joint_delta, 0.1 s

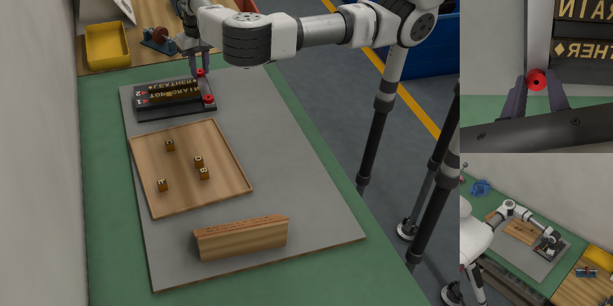R joints -11 95 99 102 87 80 166, 632 -321 51, 0 -1 -100, 97 24 0, 26. Torso joints 627. Base. Camera 822 780 772, -17 -71 -68, -96 26 -3

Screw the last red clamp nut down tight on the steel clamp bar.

R499500500501500501499515 B500500500
